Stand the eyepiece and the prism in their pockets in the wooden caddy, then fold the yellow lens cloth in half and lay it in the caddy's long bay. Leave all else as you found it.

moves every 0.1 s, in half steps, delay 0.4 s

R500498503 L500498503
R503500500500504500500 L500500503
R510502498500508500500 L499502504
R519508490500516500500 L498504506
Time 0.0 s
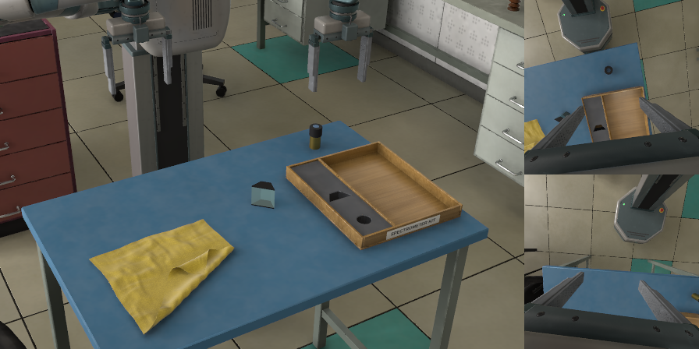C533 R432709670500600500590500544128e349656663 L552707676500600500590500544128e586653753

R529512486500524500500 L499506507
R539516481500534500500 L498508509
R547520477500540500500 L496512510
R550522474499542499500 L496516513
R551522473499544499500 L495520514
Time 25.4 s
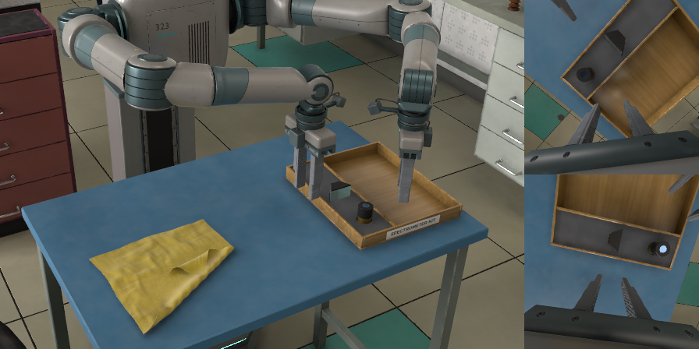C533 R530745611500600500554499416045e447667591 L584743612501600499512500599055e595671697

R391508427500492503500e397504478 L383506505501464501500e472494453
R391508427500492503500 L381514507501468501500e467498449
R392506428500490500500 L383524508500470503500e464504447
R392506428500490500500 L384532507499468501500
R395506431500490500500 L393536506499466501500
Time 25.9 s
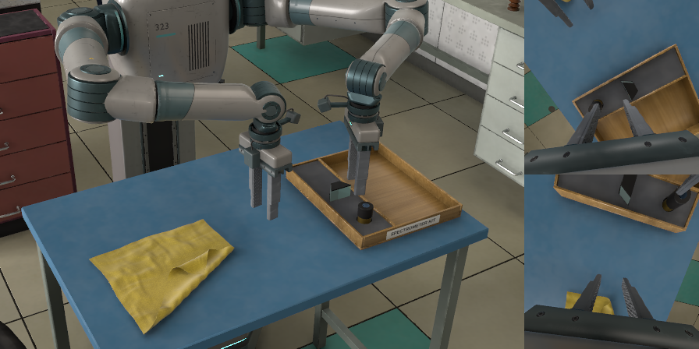C533 R505747594501600499560499420048e421668581 L557741613501600499483501599055e591668691

R403506435499492501500 L401538506500468500500
R422506446499494501500 L420532506500474500500
R443504462499496501500 L442522505500482500500
R468500479 L468510503499490501500
R485498492 L486504504
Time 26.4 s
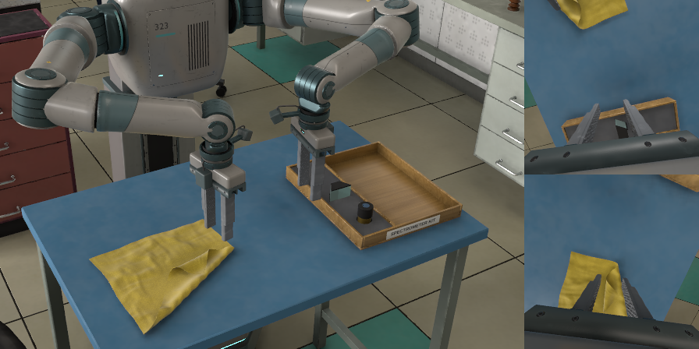C533 R481749577501600500566499425048e396670578 L531746614500600500459501591055e584668680

hold
hold
hold
hold
hold
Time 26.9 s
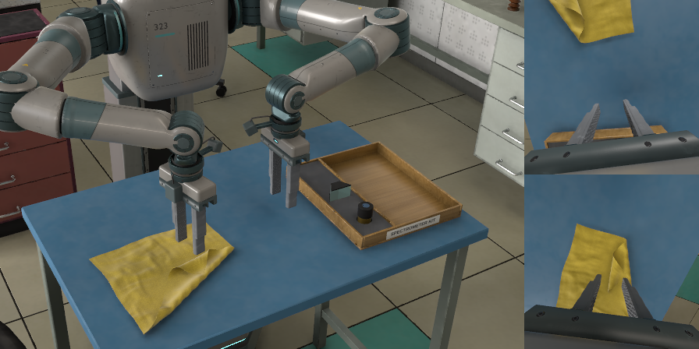C533 R469750568501600500568499427048e385671578 L519751614501600500447501585055e578671674

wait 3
R503498503 L503498503
hold
L503498503
hold
hold
R500498503
R502498504500498500500
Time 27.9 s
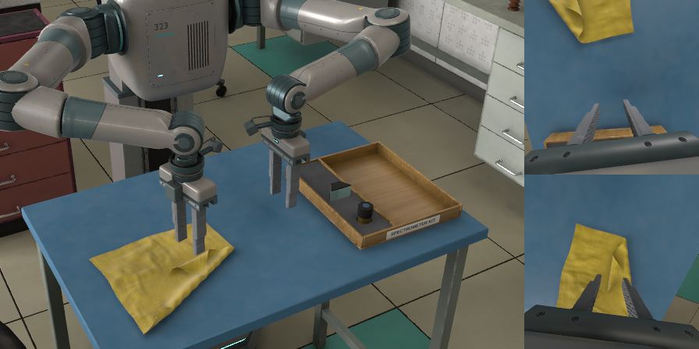C533 R469750568500600499568499427048e385671578 L519751614500600500447501585055e579671674

R503498505500494500500
R506500508500490500497
R512504513500482500500
R521508519500472500497
R525512523500464500497e532506497
R528512525500458500497e532506497
R525514523500460500497e531504498
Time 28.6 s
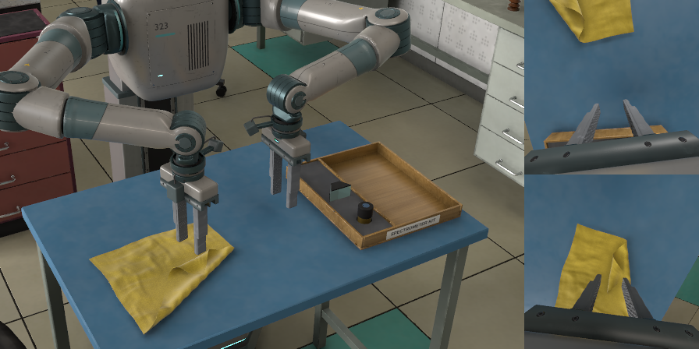C533 R470750568500600499570499429047e386671578 L519751614500600500447501585055e579671674

R520516520500466500497e528510498
R514524515500478500497
R509532511500488500496
R505536507
R502534504 L500500503
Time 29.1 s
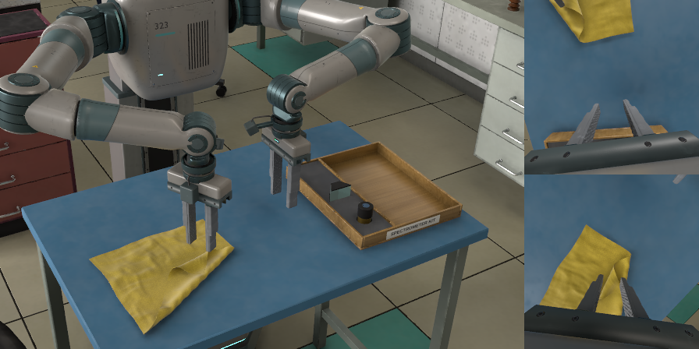C533 R475753573500600500587500450039e391672578 L519751614500600500447501585055e579671674

R500520503
R499508501
hold
hold
R500498503500500500497
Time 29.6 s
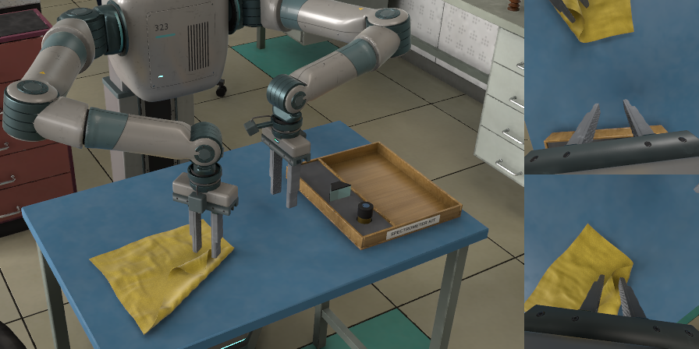C533 R477760575500600500592500460034e394676578 L519751614500600500447501585055e579671674

hold
R500498503500500500497
hold
R500498503500500500497
hold
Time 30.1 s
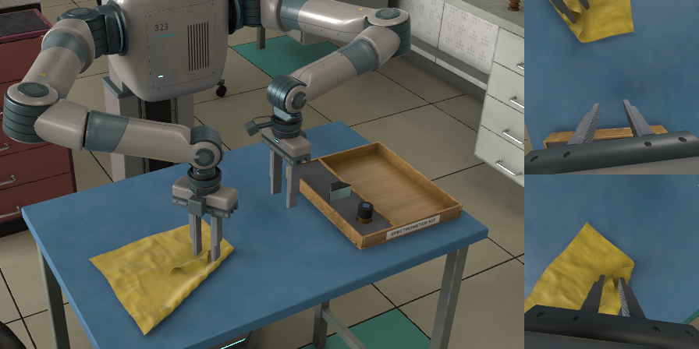C533 R477762575500600500592500460031e394677578 L519752615500600500447501585055e579671674

R500498500500500500497
hold
R499498501499500499497
R500498503
R500498503500500500497
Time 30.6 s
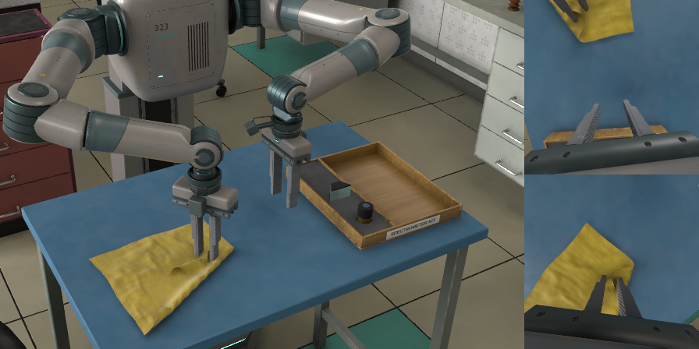C533 R477762575500600500592500460025e394677577 L519752615500600500447501585055e579671674

hold
R500498503500500500497
hold
R500498503499500501497
hold
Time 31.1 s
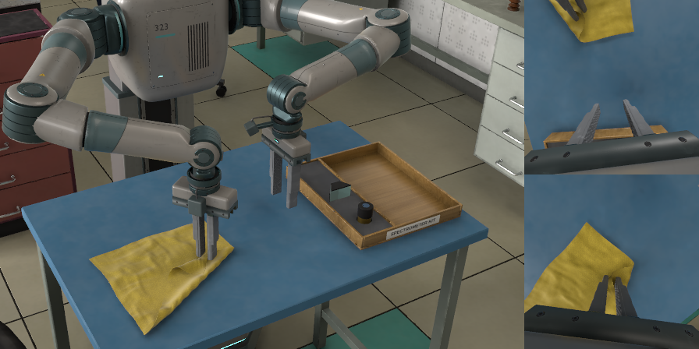C533 R477762574500600500592499460016e393677577 L519752615500600500447501585055e579671674

R500498503500500500497
hold
R499498501500500500497
hold
hold
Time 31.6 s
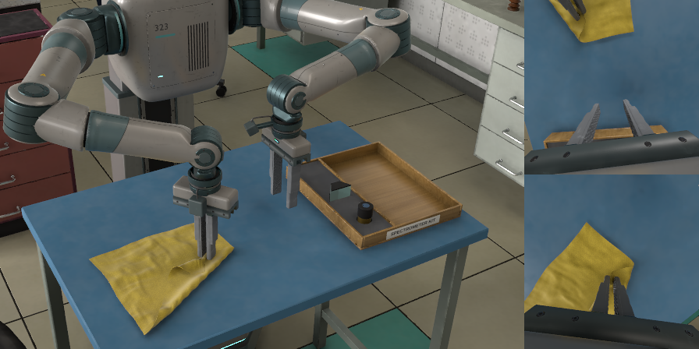C533 R477762575500600500592500460010e394677577 L519752615500600500447501585055e579671674

hold
hold
R500498503500500500506
hold
hold
hold
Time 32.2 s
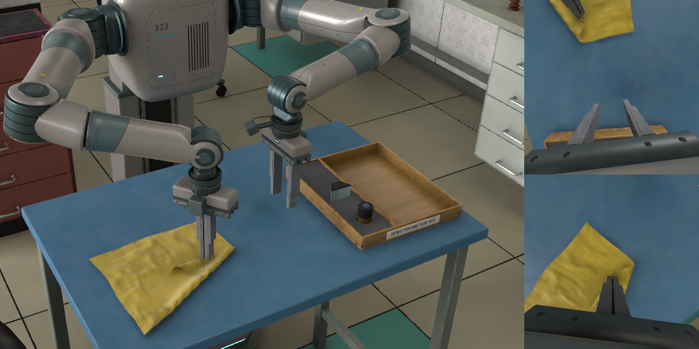C533 R477762575500600500592500460002e394677577 L519752615500600500447501585055e579671674

hold
R504492498499498499500
R511484497499492499500
R522472490500486500500
R533464487500480500500
R543464479500474500500
R550470477500468500500
R552480474499466501500
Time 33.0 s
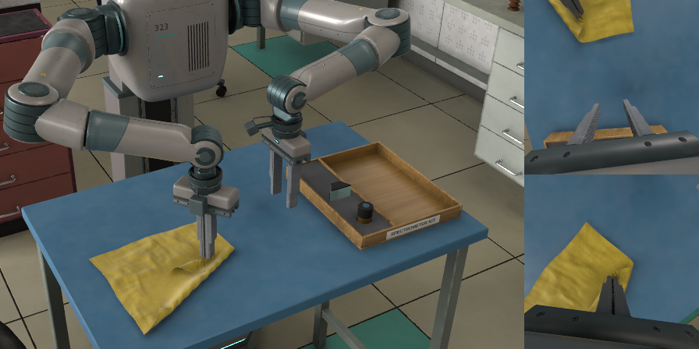C533 R478761574500600500592499461002e394676577 L519752615500600500447501585055e579671674

R551492476497464500500
R550504477499468499500
R546512479499470499500
R543520479499474499500
R537522482499476499500
